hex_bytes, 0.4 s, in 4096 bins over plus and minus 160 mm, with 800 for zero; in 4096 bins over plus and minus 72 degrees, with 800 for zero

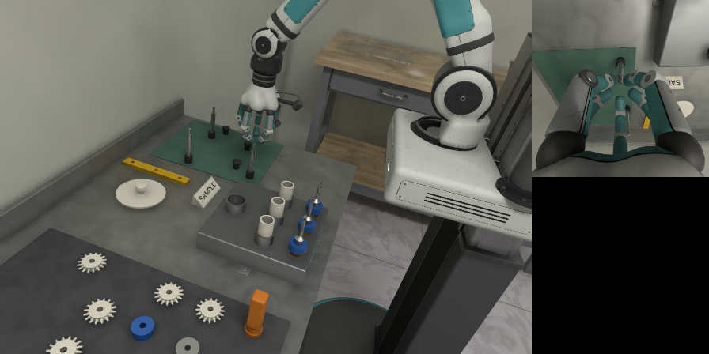R 45 496 961, 0 100 0, -96 0 -27, 26, tips 0 -21 146, 19 -6 146, 12 17 147, -12 17 147, -19 -7 146. Base. Camera 638, 8 54 84, 99 -15 0

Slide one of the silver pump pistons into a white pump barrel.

803804A07800800800D66800800800800800800800800800800800800800800800800800800
